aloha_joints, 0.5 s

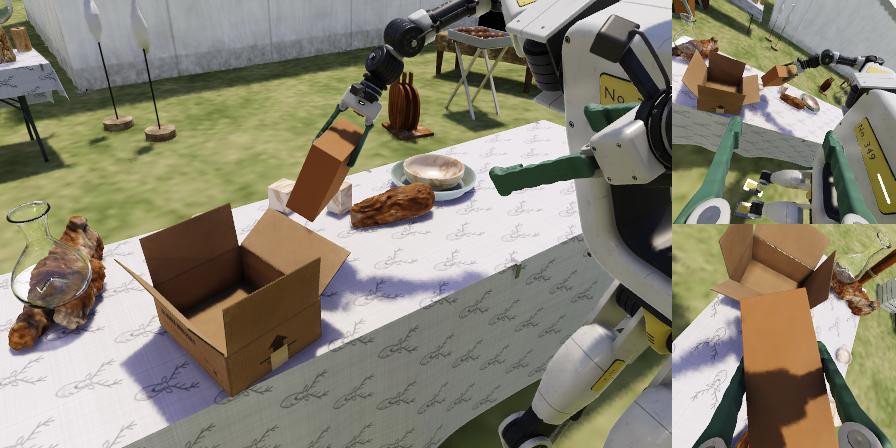R joints 75 117 -80 116 -28 10 -140, 375 -653 349, 59 13 -80, 70 -58 42, 90. L joints 92 46 -29 134 -66 28 -55, 359 71 638, -6 -88 -46, -92 -13 36, 124. Torso joints 534. Camera 750 484 856, -27 -81 -52, -95 32 -1
[1.599, 0.800, -0.511, 2.344, -1.160, 0.483, -0.959, 1.00, 1.306, 2.042, -1.403, 2.031, -0.482, 0.172, -2.448, 0.73, 0.534]

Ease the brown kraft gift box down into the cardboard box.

[1.594, 0.801, -0.512, 2.344, -1.159, 0.480, -0.962, 1.00, 1.353, 2.100, -1.232, 2.340, -0.537, -0.268, -2.197, 0.66, 0.535]
